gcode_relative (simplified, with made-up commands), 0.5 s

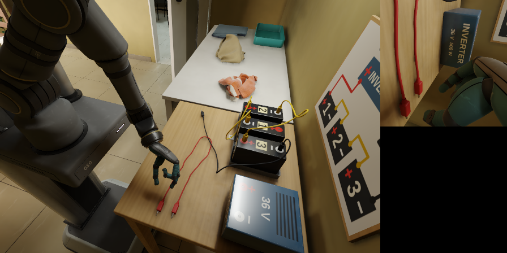R 389 -2 63, 10 -74 -66, 99 10 3, 19, tips 13 17 104, 13 62 105, 5 36 62. Base. Camera 532 -217 545, -22 67 -71, 95 32 2

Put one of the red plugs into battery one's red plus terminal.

G91 G1 X0.1 Y-1.9 Z-3.4 A0.2 B0.3 C-0.6 S19.4
